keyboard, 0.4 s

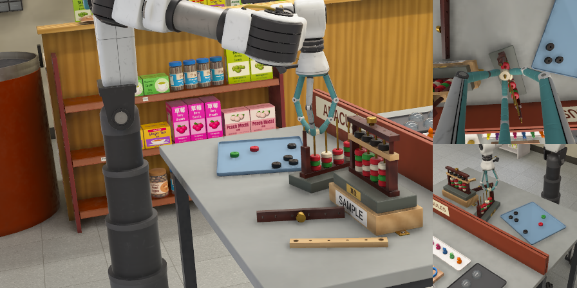R 215 471 1702, 0 100 0, 32 0 95, 21, tips 0 -18 198, 16 9 199, -13 7 199. Base. Camera 1468, -2 28 96, 100 8 0

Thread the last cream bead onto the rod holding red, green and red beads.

> f37 x15
